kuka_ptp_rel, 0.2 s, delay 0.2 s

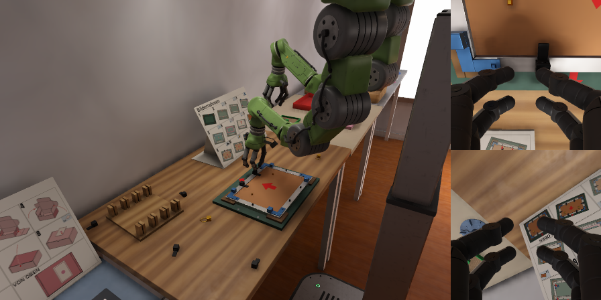R joints 15 -4 52 73 115 149 48, 517 -334 235, 12 -11 -99, 58 81 -1, 24, tips 18 -20 147, 18 20 147, -18 20 146, -18 -20 146. L joints -33 -2 31 68 140 113 86, 451 -30 58, 10 0 -100, 1 100 0, 22, tips 19 18 145, 18 -20 147, -18 -20 146, -18 20 146. Torso joints 840. Base. Camera -106 913 668, 54 -72 -44, -81 -58 -3

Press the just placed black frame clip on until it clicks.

R: PTP_REL {A1 -0.01, A2 0.08, A3 0.02, A4 -0.10, A5 -0.04, A6 0.04, A7 -0.03}
R: GRIP(24.1)
L: PTP_REL {A1 -0.01, A2 -0.01, A3 -0.26, A4 -0.05, A5 0.04, A6 -0.53, A7 0.25}
L: GRIP(26.1)
L: SET_thumb({thumb_x 0.0, thumb_y 1.8, thumb_z 1.3})
